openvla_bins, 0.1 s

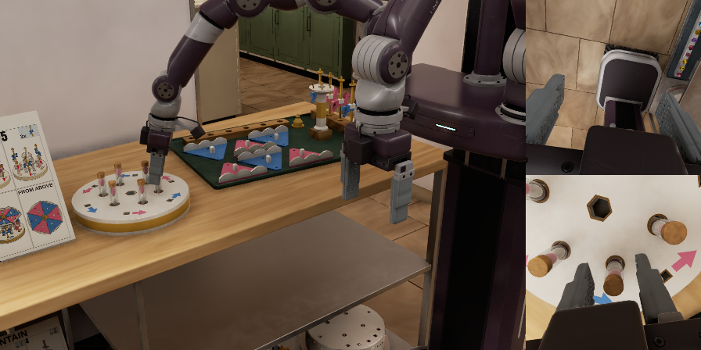R -258 0 1478, -19 90 38, -2 -40 92, 44. L 173 42 956, 3 92 40, -58 -31 75, 94. Base. Camera 1466, -2 -92 -40

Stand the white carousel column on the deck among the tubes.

128 113 122 128 128 128 119 128 128 128 128 128 128 255 128 128 128
